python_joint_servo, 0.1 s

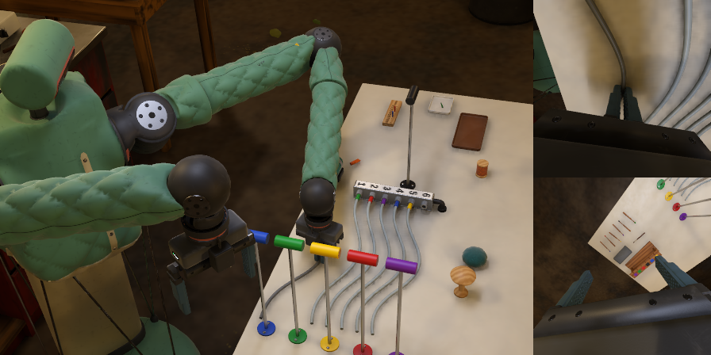R joints 128 17 -106 74 -55 97 -126, 816 22 1329, 0 0 -100, 0 100 0, 110. L joints 48 93 -65 135 79 -77 -23, 468 479 814, 0 0 -100, 92 39 0, 7. Torso joints 590. Camera 1542 -306 2196, -66 40 -64, 57 82 -8
right.servo_j([2.237, 0.294, -1.843, 1.286, -0.952, 1.695, -2.197])
right.gripper.move(0.110)
left.servo_j([0.845, 1.622, -1.135, 2.358, 1.376, -1.343, -0.403])
left.gripper.move(0.007)
torso.move(0.590)

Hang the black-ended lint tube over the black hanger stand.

left.servo_j([0.845, 1.621, -1.135, 2.357, 1.377, -1.343, -0.405])
left.gripper.move(0.000)
